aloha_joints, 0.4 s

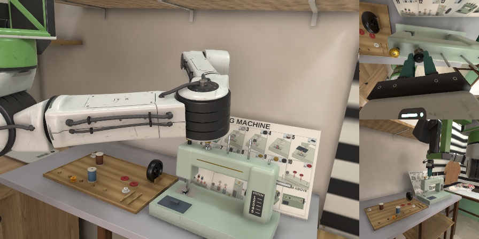R joints 57 95 -79 101 97 -100 -159, 861 -134 255, 0 0 -100, 41 -91 0, 25. Torso joints 416. Base. Camera 126 -556 540, 78 57 -27, 60 -79 6
[0.998, 1.662, -1.375, 1.762, 1.700, -1.746, -2.780, 0.27, 0.416, 0.000, 0.000, 0.000]

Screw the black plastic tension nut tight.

[1.001, 1.681, -1.397, 1.761, 1.715, -1.720, -2.199, 0.17, 0.417, 0.000, 0.000, 0.000]
